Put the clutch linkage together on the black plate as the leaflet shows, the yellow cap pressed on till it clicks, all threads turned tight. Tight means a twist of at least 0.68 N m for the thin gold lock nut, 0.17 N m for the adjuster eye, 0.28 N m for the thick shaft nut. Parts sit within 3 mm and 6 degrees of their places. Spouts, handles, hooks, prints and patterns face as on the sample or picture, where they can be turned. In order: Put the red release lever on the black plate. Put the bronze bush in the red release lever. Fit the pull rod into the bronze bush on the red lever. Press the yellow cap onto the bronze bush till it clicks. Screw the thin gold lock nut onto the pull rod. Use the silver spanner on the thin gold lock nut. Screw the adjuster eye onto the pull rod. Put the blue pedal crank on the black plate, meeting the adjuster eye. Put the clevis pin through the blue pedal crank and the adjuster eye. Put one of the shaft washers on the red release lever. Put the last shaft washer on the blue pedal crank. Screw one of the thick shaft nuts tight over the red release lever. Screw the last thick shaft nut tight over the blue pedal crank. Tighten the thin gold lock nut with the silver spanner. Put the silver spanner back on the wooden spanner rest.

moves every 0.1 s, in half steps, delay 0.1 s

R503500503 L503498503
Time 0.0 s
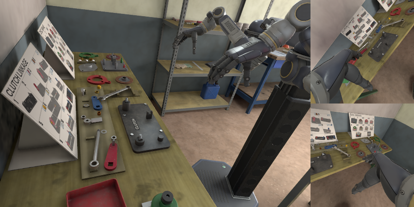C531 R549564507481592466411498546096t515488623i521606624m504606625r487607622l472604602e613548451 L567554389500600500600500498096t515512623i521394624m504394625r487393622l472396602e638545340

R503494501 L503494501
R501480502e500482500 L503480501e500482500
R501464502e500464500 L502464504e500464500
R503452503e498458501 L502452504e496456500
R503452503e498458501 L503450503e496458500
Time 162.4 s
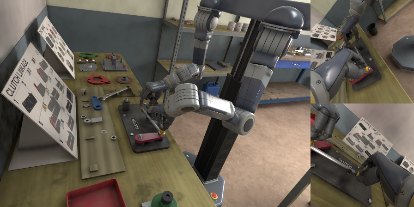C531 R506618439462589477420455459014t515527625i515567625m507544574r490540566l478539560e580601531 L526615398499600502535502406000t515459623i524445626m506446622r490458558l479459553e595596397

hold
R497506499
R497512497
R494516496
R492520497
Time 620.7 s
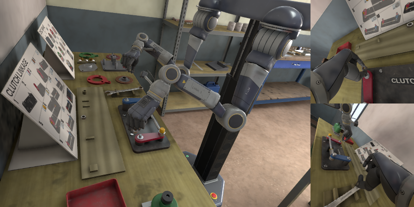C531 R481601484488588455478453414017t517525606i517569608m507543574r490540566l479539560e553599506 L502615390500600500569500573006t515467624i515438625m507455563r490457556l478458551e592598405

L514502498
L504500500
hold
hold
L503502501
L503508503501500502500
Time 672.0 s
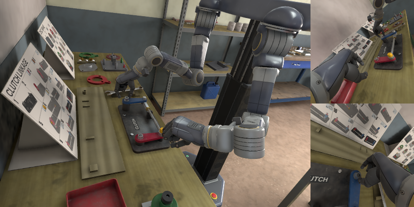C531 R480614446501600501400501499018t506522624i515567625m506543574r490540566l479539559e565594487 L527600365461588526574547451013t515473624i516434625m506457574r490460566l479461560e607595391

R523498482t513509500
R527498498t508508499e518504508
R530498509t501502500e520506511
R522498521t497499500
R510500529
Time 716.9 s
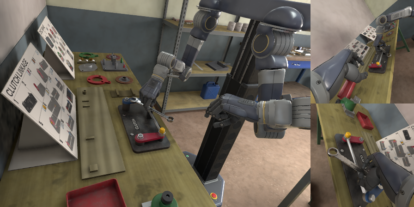C531 R511620435495600500456498410006t518531607i519560608m506545563r490543556l478541551e557601520 L558580371461588526573547451013t515473624i516434625m506457574r490460566l479461560e623595393

R498494505491494495500
R498494505490494497500
R498496505492494497500
R500496504494496496500
R500496504495498498500
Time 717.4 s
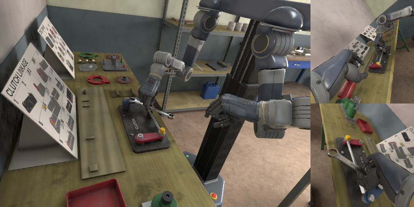C531 R510619435499600494460494408006t518531607i519560608m506545563r490543556l478541551e558602521 L558580371461588526573547451013t515473624i516434625m506457574r490460566l479461560e623595393

hold
hold
hold
R499498503499500498500
R497496503
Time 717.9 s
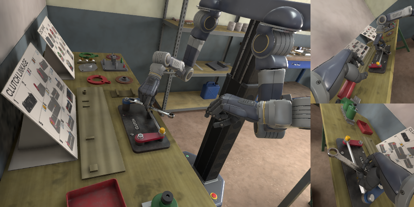C531 R510619435500600492461492408006t518531607i519560608m506545563r490543556l478541551e559602521 L558580371461588526573547451013t515473624i516434625m506457574r490460566l479461560e623595393

R495496504
R495498504
R493498503
R494498502
R497498503
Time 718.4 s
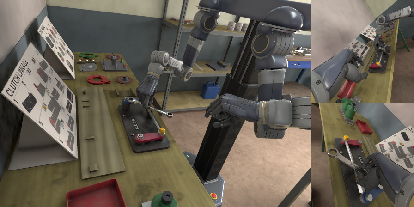C531 R508618435501600492461493408006t518531607i519560608m506545563r490543556l478541551e558601521 L558580371461588526573547451013t515473624i516434625m506457574r490460566l479461560e623595393

R497496503
hold
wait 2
R499498503
R497498503
R495498504
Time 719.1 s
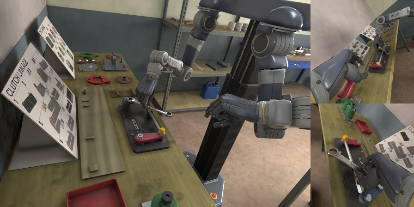C531 R507618436500600492461492408006t518531607i519560608m506545563r490543556l478541551e557601521 L558580371461588526573547451013t515473624i516434625m506457574r490460566l479461560e623595393

R497498503
R499498503
hold
hold
R499498503
R497498503t499505497
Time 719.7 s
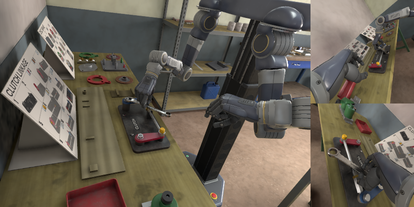C531 R507618436500600492461492408006t518531607i519560608m506545563r490543556l478541551e557601521 L558580371461588526573547451013t515473624i516434625m506457574r490460566l479461560e623595393

R493498505
R492498506
R491498504
R491498504
hold
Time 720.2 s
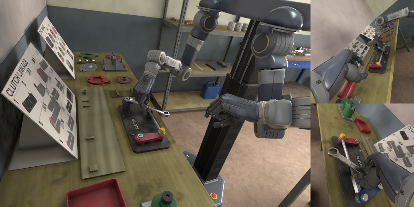C531 R504618436501600492461493408006t518531607i519560608m506545563r490543556l478541551e555601521 L558580371461588526573547451013t515473624i516434625m506457574r490460566l479461560e623595393

hold
hold
R498498496500508500500
R494498492500514500500
R494496490500518500500
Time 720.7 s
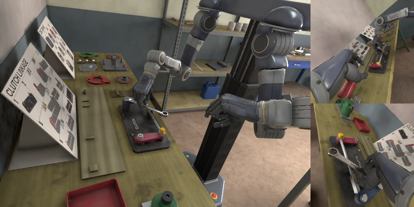C531 R503618435500600492457493410006t518531607i519560608m506545563r490543556l478541551e555601520 L558580371461588526573547451013t515473624i516434625m506457574r490460566l479461560e623595393

R494498490500518500500
R494498492500518500500
R494498492500516500500
R496498495500510500500
hold
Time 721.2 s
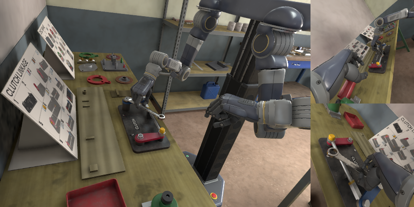C531 R502618433499600492444493418006t518531607i519560608m506545563r490543556l478541551e554601519 L558580371461588526573547451013t515473624i516434625m506457574r490460566l479461560e623595393

hold
R497496499498506501500
R495496493498512501500
R493498492500516500500
R493498494500514500500
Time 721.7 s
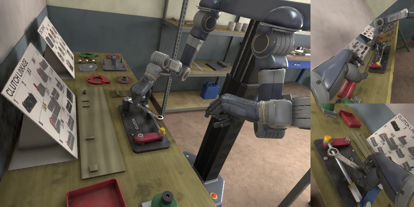C531 R500618431498600492437493423006t518531607i519560608m506545563r490543556l478541551e553600518 L558580371461588526573547451013t515473624i516434625m506457574r490460566l479461560e623595393

R497498497500508500500
hold
hold
R497498499500506500500
R493498494500512500500
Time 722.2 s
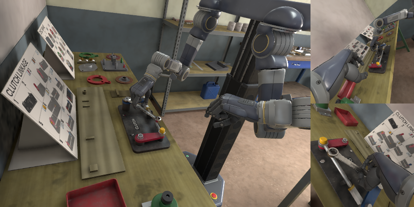C531 R500618430498600492433493426006t518531607i519560608m506545563r490543556l478541551e552600517 L558580371461588526573547451013t515473624i516434625m506457574r490460566l479461560e623595393

R491498493500516500500
R491498495500514500500
R495498498500508500500
hold
hold
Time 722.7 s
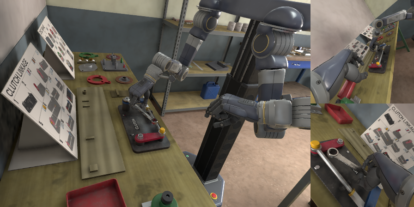C531 R498618429497600493426493433006t518531607i519560608m506545563r490543556l478541551e550600515 L558580371461588526573547451013t515473624i516434625m506457574r490460566l479461560e623595393

R498498501500504500500
R496498500500506500500
R495498498500506500500
R495498498500506500500
R497498499500504500500
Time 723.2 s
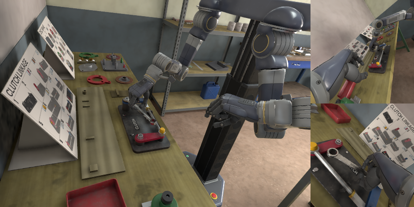C531 R497618428497600493423493436006t518531607i519560608m506545563r490543556l478541551e550599514 L558580371461588526573547451013t515473624i516434625m506457574r490460566l479461560e623595393

hold
hold
R495498498500508500500
R490498496500516500500
R487498495500518500500
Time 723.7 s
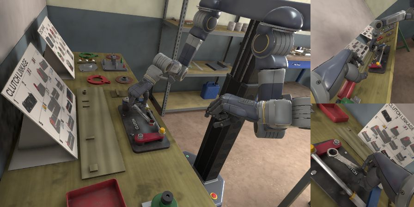C531 R496618427497600493419493441006t518531607i519560608m506545563r490543556l478541551e549599513 L558580371461588526573547451013t515473624i516434625m506457574r490460566l479461560e623595393

R487498495500518500500
R490496497
R496496500
R498498501498502501500t499506496i500494497
hold
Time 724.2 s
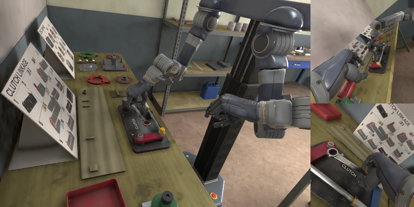C531 R495618426496600493415493448006t517531608i519559608m506545563r490543556l478541551e547598511 L558580371461588526573547451013t515473624i516434625m506457574r490460566l479461560e623595393

R499498503500500500500
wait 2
R500498504500498500500
R502498506500494500500
R505498507500492500500
R507498506500490500500
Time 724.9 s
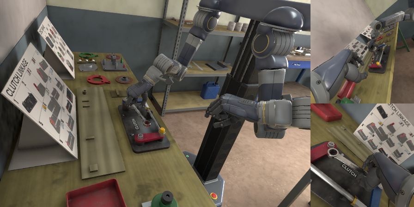C531 R495618426496600493416493446006t517531608i518560608m506545563r490543556l478541551e548598512 L558580371461588526573547451013t515473624i516434625m506457574r490460566l479461560e623595393

R507498506500492500500
R508498503
R506498500500498500500
R506498498
R506498500
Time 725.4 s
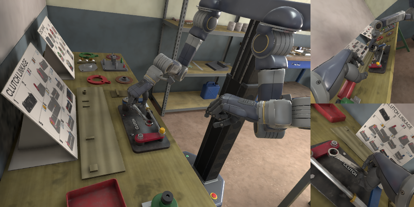C531 R496618427496600493419493442006t517531607i518560608m506545563r490543556l478541551e549599513 L558580371461588526573547451013t515473624i516434625m506457574r490460566l479461560e623595393

hold
R503498501
hold
R503498501
R504498500
R506498498
R510498494
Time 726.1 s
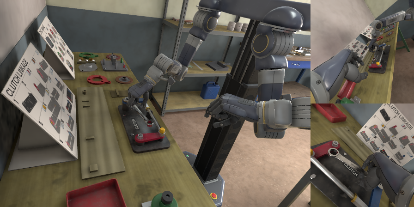C531 R497618426496600493419493442006t517531607i518560608m506545563r490543556l478541551e549599513 L558580371461588526573547451013t515473624i516434625m506457574r490460566l479461560e623595393

R514498492
R514496492
R512492493
R512486493
R510480494
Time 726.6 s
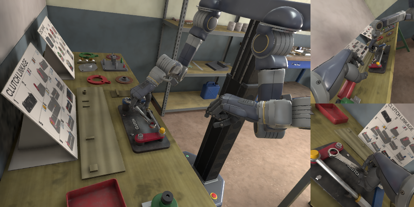C531 R500618424496600493419493442006t517532607i518560609m506545563r490543556l478541551e548598511 L558580371461588526573547451013t515473624i516434625m506457574r490460566l479461560e623595393

R507476497
R504476500
R503480501
R503486501
hold
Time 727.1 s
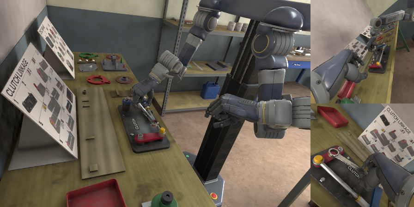C531 R501612422496600493419493442006t517532607i518560609m506545563r490543556l478541551e546597509 L558580371461588526573547451013t515473624i516434625m506457574r490460566l479461560e623595393

hold
Rt501504497i502492495
hold
B500501500
B500508500
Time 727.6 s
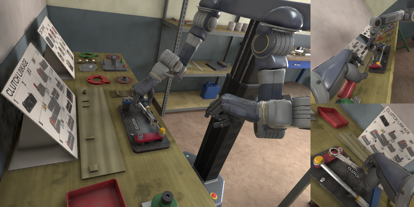C531 R502612422496600493419493442006t518532606i518560609m506545563r490543556l478541551e546597509 L558580371461588526573547451013t515473624i516434625m506457574r490460566l479461560e623595393

B500520500
B500533500
B500544500
B500551500
B500552500
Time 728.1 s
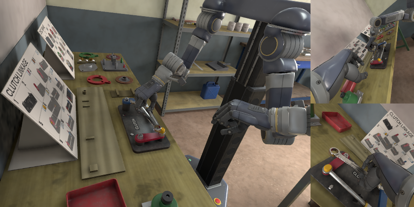C531 R507612408496600493419493442006t518532606i519560609m506545563r490543556l478541551e553597491 L563580357461588526573547451013t515473624i516434625m506457574r490460566l479461560e630595376

B500547500
B500539500
B500528500
B500514500
hold
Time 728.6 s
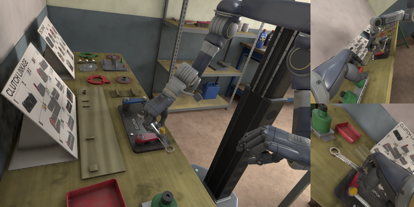C531 R515612387496600493419493442006t518532606i519560609m506545563r490543556l478541551e560597475 L572581336461588527573547451013t515473624i516434625m506457574r490460566l479461560e637595359

Rt499504498
hold
hold
hold
hold
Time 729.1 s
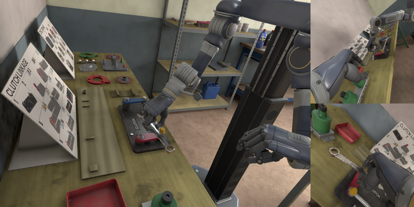C531 R515612388496600493419493442006t518532607i519560609m506545563r490543556l478541551e560597474 L571580337461588526573547451013t515473624i516434625m506457574r490460566l479461560e637595359

hold
hold
R502498504
R507500495498498501500
R512500487497496503500
